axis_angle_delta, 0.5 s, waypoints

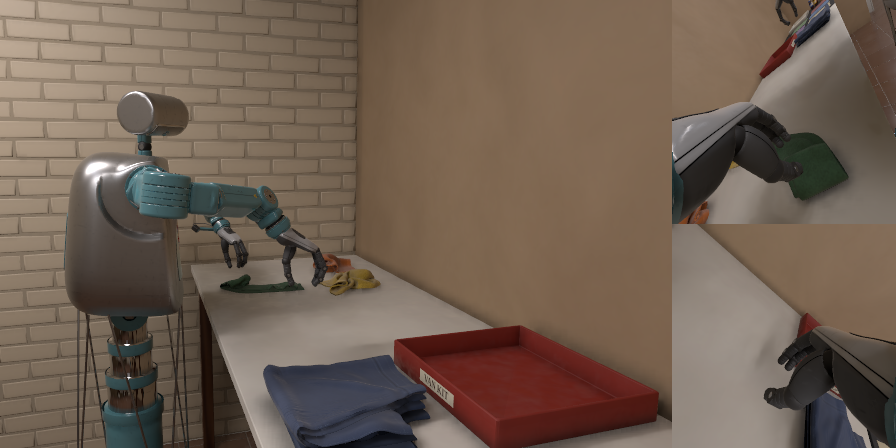R 399 -394 183, 0 0 -100, 98 -21 0, 42, tips 16 19 124, 21 75 125, 4 75 125. L 370 285 89, 8 -14 -99, -50 85 -16, 36, tips 15 -21 125, 21 -73 125, 4 -73 125. Base. Camera -40 -1695 520, 37 92 -14, 93 -37 1

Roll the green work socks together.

right position: 0.0 0.0 0.0; gripper: 4.2; thumb: 0.0 0.0 0.0; index: 0.0 0.0 -0.1; middle: 0.0 0.0 0.0
left position: -1.0 2.1 -4.6; rotation: -0.35 -0.15 -0.92 5.7; gripper: 3.4; thumb: 0.0 -0.1 0.0; index: 0.0 0.1 0.0; middle: 0.0 0.2 -0.1
base: 0.0 0.0 0.0
